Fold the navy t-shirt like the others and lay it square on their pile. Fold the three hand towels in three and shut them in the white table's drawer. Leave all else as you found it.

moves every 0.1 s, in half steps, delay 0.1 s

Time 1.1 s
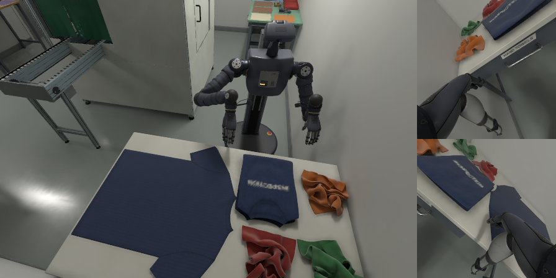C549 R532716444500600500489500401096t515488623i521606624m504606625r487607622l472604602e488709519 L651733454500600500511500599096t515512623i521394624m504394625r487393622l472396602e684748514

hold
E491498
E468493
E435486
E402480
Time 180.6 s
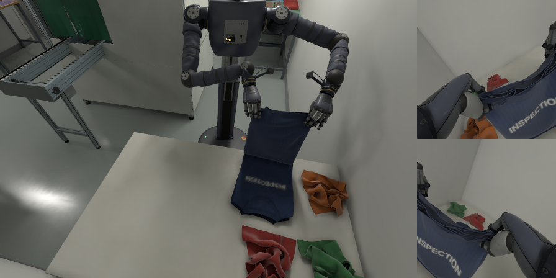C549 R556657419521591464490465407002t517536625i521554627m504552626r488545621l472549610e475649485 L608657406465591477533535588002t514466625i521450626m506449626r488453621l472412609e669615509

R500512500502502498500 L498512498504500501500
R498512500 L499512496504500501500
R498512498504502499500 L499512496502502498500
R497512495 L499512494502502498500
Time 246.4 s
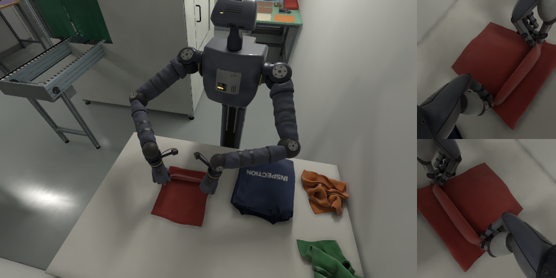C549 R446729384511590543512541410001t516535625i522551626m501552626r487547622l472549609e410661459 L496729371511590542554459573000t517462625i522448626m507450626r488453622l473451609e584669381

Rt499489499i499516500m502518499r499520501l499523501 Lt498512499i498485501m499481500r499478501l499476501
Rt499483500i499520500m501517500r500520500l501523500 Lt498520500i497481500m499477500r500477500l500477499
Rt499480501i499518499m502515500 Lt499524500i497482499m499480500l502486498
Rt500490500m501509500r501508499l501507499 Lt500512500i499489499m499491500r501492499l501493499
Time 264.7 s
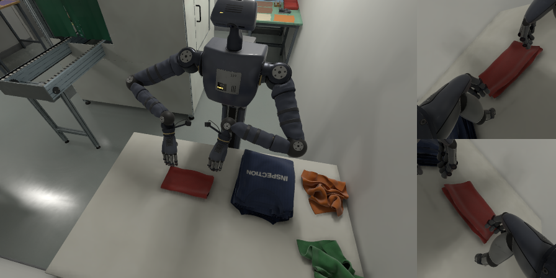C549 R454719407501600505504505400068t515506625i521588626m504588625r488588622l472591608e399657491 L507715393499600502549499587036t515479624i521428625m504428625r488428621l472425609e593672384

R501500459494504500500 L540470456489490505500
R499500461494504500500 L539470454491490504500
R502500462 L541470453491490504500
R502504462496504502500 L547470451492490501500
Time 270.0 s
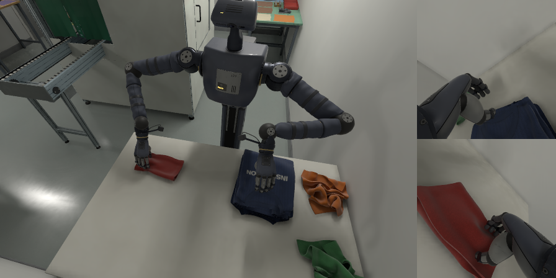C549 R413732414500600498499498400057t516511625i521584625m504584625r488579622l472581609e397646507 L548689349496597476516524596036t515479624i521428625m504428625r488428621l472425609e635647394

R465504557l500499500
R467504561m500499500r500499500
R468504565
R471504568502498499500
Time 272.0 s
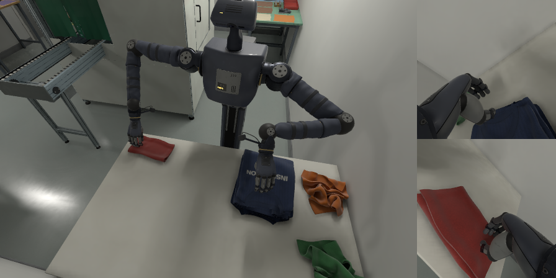C549 R399726445499600498501498400012t517541619i520565623m504572624r488575622l472577609e401626529 L548689349496597476516524596036t515479624i521428625m504428625r488428621l472425609e635647394

R507464495497500499500e508488520
R510470492496500500500m500505502
R507484495
hold
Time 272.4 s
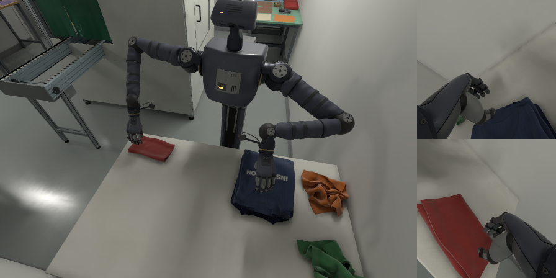C549 R400719444500600496501496400038t515520624i521574625m504574625r488575622l472576609e402623532 L548689349496597476516524596036t515479624i521428625m504428625r488428621l472425609e635647394

hold
R501474482498504501500 L488492498493508503500
R504450466496508502500 L479484496484518504500
R507438458496510500500 L476482495483522505500
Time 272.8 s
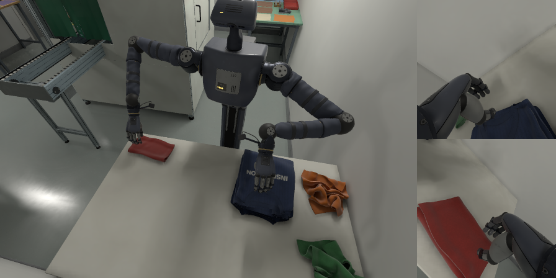C549 R401716441500600495500495400040t515519624i521574625m504574625r488575622l472576609e403623532 L546688349493596473519528594036t515479624i521428625m504428625r488428621l472425609e635647394

R510442455496510500500 L476484495483522505500
R511446452496510500500 L474484495483520507500
R514450449496510500500 L473486498481520508500
R515454446496510500500 L473486502481522506500
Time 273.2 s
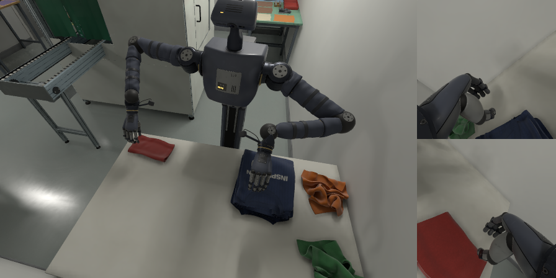C549 R403704432499600492492492401040t515519624i521574625m504574625r488575622l472576609e403623532 L541684347485591462532540586036t515479624i521428625m504428625r488428621l472425609e637647395

R517458446496510502500 L474488506483522505500
R518462443496510502500 L474488506486516508500
R519466440496510502500 L474488506489512509500
R522468437496512502500 L474488506489510509500
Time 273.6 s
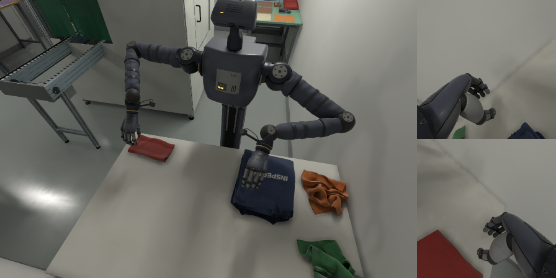C549 R406695420498599489485489402040t515519624i521574625m504574625r488575622l472576609e400627527 L535681348475585455541552575036t515479624i521428625m504428625r488428621l472425609e638648397

R523468435496512502500 L473490509489510509500
R527470433498512501500 L473490509489510509500
R530472430498512501500 L473490509488510507500
R533472428496512502500 L475492508488510507500
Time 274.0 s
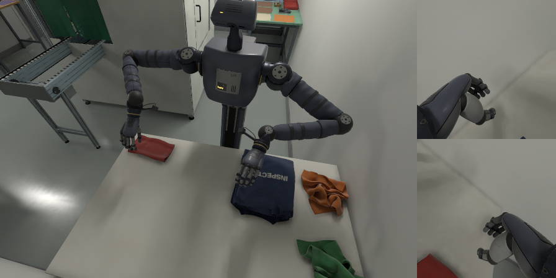C549 R411689406497599488476487404040t515519624i521574625m504574625r488575622l472576609e396633514 L529679350466580450543561567036t515479624i521428625m504428625r488428621l472425609e637650396

R536474425496512502500e492524412 L473492509490510508500
R537476422498512501500 L473490509490510508500e491508495
R539478420498512501500 L471492509489510509500e491510495
R542482418496512502500 L473494509489510509500
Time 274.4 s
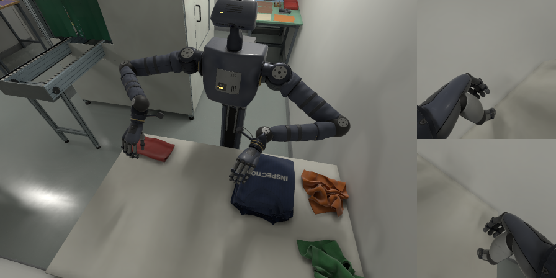C549 R419683389495599486468486407040t515519624i521574625m504574625r488575622l472576609e395639495 L522677351458573446544568559036t515479624i521428625m504428625r488428621l472425609e635653396

R543484415496512502500 L472496511490510506500
R547486414496512502500 L471492509488510507500
R544490417498510501500 L471494509490510508500
R528496447498506501500 L483498507493506505500
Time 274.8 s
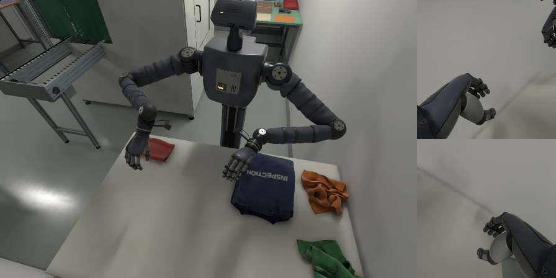C549 R428680371493599485460483410040t515519624i521574625m504574625r488575622l472576609e399644473 L516675353450566444544575550036t515479624i521428625m504428625r488428621l472425609e632656395

R510498483
hold
hold
hold
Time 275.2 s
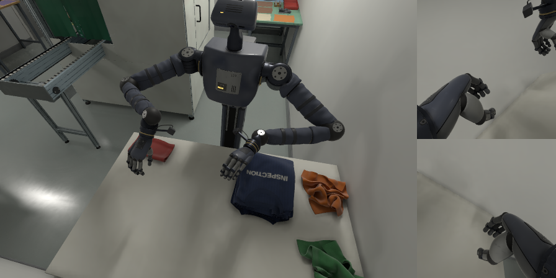C549 R430679367493599484458483411040t515519624i521574625m504574625r488575622l472576609e402645465 L515675354449564443544577547036t515479624i521428625m504428625r488428621l472425609e631658395

hold
R501502497 L501502497
R499502498
L500500500
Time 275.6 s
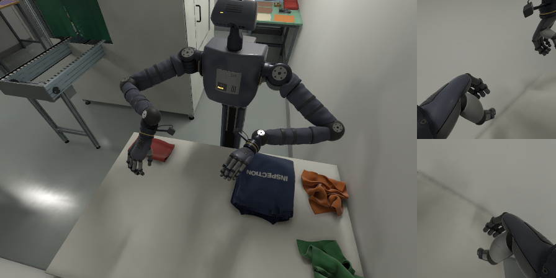C549 R431680367493599484458483411040t515519624i521574625m504574625r488575622l472576609e402645465 L515675354449564443544577547036t515479624i521428625m504428625r488428621l472425609e631658395

hold
hold
hold
Le502516510
Le500538522
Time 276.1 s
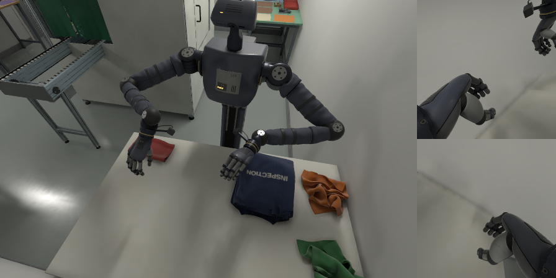C549 R430680366493599484458483411040t515519624i521574625m504574625r488575622l472576609e402645465 L515675354449564443544577547036t515479624i521428625m504428625r488428621l472425609e631658395

Le499550529
Le496552532
Le492552533
Le491554536
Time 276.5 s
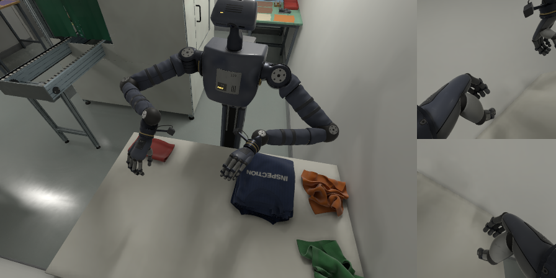C549 R430680367493599484458483411040t515519624i521574625m504574625r488575622l472576609e402645465 L515675354449564443544576547036t515479624i521428625m504428625r488428621l472425609e631667400

R500500500 Le487556538
Le483556539
Le478556541
Le474554543
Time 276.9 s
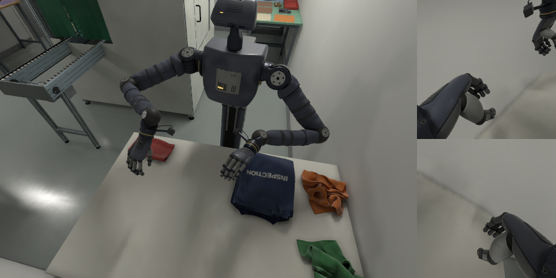C549 R430680367493599484458483411040t515519624i521574625m504574625r488575622l472576609e402645465 L515675354449565443544576547036t515479624i521428625m504428625r488428621l472425609e628678408

Le478542535
hold
hold
hold
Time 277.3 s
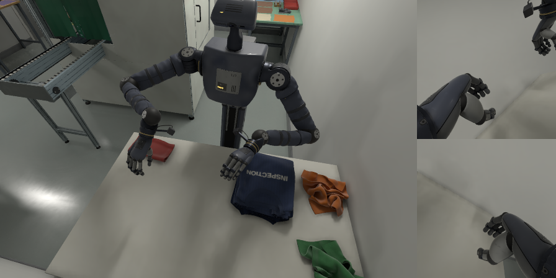C549 R430680367493598484458483411040t515519624i521574625m504574625r488575622l472576609e402645465 L515675354449564443544576547036t515479624i521428625m504428625r488428621l472425609e624687415

B500500501
B500500507
B500500516
B500500527
R504500499 L504500499 B500500538
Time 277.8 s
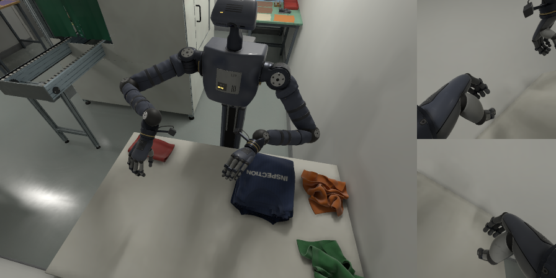C549 R433680365493598484460483410040t515519624i521574625m504574625r488575622l472576609e402645462 L517675353450564442543577548036t515479624i521428625m504428625r488428621l472425609e626687416

B500500547
R504498499 B500500555
R502498499 L502500501 B500500563
R502498500 B500500570
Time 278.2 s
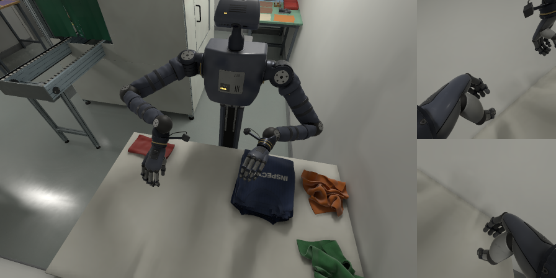C549 R450680352495599483472483406040t515519624i521574625m504574625r488575622l472576609e407645445 L536675352458564436536577553036t515479624i521428625m504428625r488428621l472425609e635686429

B500500574
R504500499 B500500578
B500500581
B500500582
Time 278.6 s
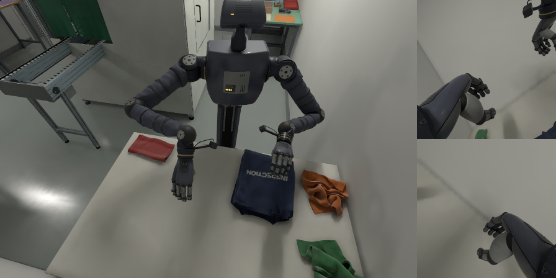C549 R483680337499599483493483402040t515519624i521574625m504574625r488575622l472576609e420645418 L566675356472564429524577560036t515479624i521428625m504428625r488428621l472425609e646686452

B500500581
B500500580
B500500578
B500500574
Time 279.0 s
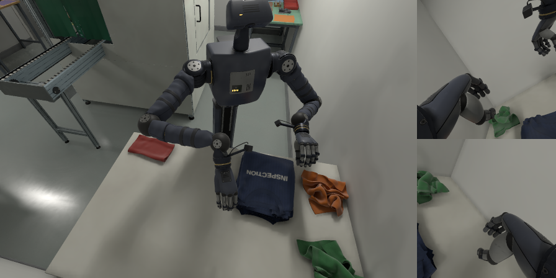C549 R521680329503599483516483403040t515519624i521574625m504574625r488575622l472576609e441645393 L597675367490564424509577564036t515479624i521428625m504428625r488428621l472425609e652686480

B500500568
B500500560
B500500552
R496500500 B500500544
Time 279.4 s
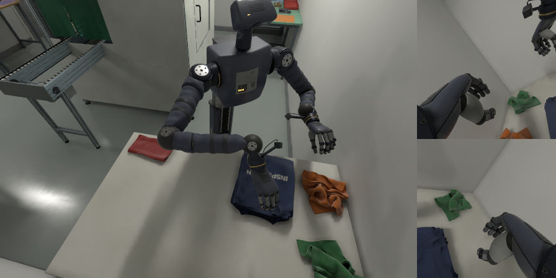C549 R554680329506599484536483408040t515519624i521574625m504574625r488575622l472576609e463645376 L621675382506564424495577564036t515479624i521428625m504428625r488428621l472425609e652686504

B500500535
L498500499 B500500525
B500500514
R497500498 L497498498
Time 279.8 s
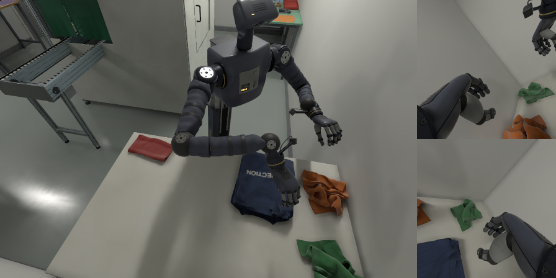C549 R571680332508599485546483413040t515519624i521574625m504574625r488575622l472576609e475645369 L632675392514564425489577563036t515479624i521428625m504428625r488428621l472425609e650686516

L497498498
hold
hold
hold
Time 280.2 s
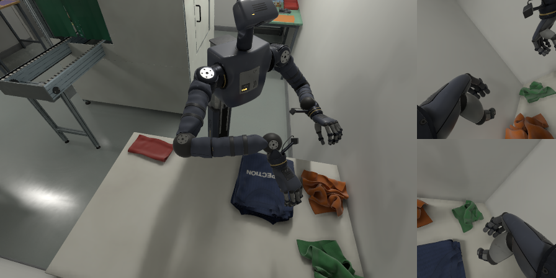C549 R572680332508599485546483413040t515519624i521574625m504574625r488575622l472576609e476645368 L633675392515564425488577563036t515479624i521428625m504428625r488428621l472425609e649687517

hold
R500506500e500506500 L500506500e500506500
R500520500e500520500 L500520500e500520500
R500538500e500536500 L500536500e499536502
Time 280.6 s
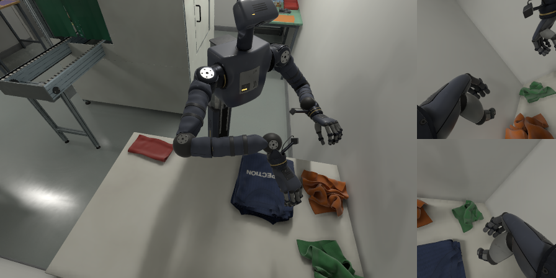C549 R572680332508598485546483413040t515519624i521574625m504574625r488575622l472576609e476645368 L633675392515564425488577563036t515479624i521428625m504428625r488428621l472425609e649687517

R500550500e499546502 L500550500e496546502
R500554500e499548502 L500554500e493548503
R500546500e500544500 L500548500e496544502
R500540500e500540500 L500540500e500542500
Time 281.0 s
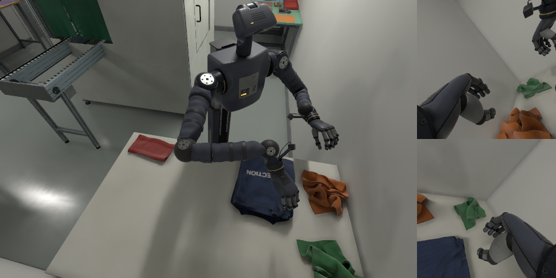C549 R572690332508599485546483413040t515519624i521574625m504574625r488575622l472576609e476654368 L633685392515564425488576563036t515479624i521428625m504428625r488428621l472425609e649696517

R500538500e500540500 L499538502e501540498
R500540500e500542500 L500540500e501542498
R500536500e500540500 L500538500e504540498
R500526500e501534498 L500526500e508534495
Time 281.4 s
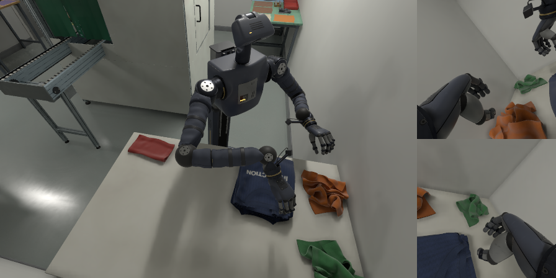C549 R572699332508599485546483413040t515519624i521574625m504574625r488575622l472576609e476663368 L633694392515564425488577563036t515479624i521428625m504428625r488428621l472425609e648705517

L499510502
hold
R499500502 L500500500
hold
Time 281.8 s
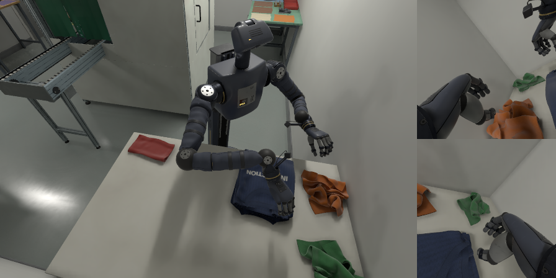C549 R572702332508598485546483413040t515519624i521574625m504574625r488575622l472576609e476667368 L633697392515564425488577563036t515479624i521428625m504428625r488428621l472425609e649709517

hold
R519506472503504502500t500505500i500495500m500495500r500495499l500495500
R540510445507508504500t501509499i500496499m500498499
R551514435510508503500t500503500i500497500m500497500l501497500
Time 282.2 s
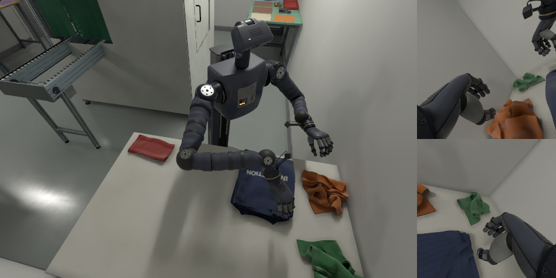C549 R573703330508599486545484412038t515520624i521573625m504573625r488574622l472575609e478667368 L632697392515564425488577563036t515479624i521428625m504428625r488428621l472425609e649709517

R546518439511508505500t501507499i500496500m500498500
R539520444509508505500t501515496i499491498m500495499
R536522449507508504500t500502500i500499500m500499500
R531526456508510502500t499493502i500503501
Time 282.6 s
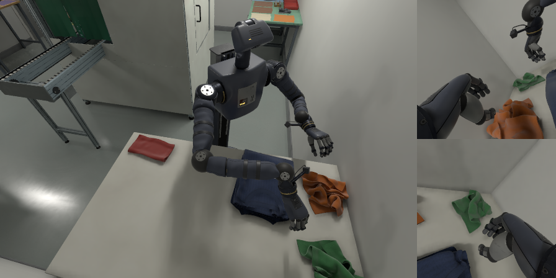C549 R583706318503600493540492409021t516531623i521566625m504569625r488570621l473572609e493668366 L633698392515564425488577563036t515479624i521428625m504428625r488428621l472425609e649709517

R528528461510510503500
R523532465t500495501
R520534470i500501500e539504505
R516540474e532506505
